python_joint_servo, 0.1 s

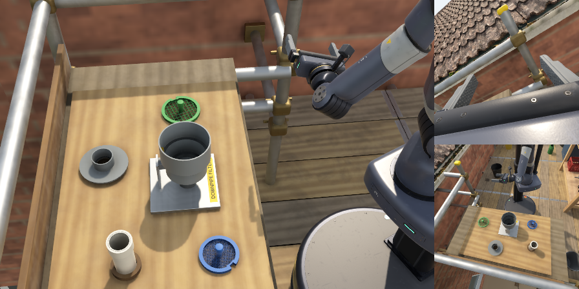R joints 37 21 124 -97 80 -20, 179 -364 305, -43 -90 -7, -86 44 -26, 110. Torso joints 486. Base. Camera 904 398 1098, -33 -56 -76, -86 50 0
arm.servo_j([0.649, 0.362, 2.164, -1.695, 1.398, -0.351])
arm.gripper.move(0.110)
torso.move(0.486)
base.move(0.000, 0.000, 0.000)

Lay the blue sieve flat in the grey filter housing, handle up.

arm.servo_j([0.648, 0.363, 2.164, -1.694, 1.399, -0.350])
base.move(0.034, -0.025, 0.000)
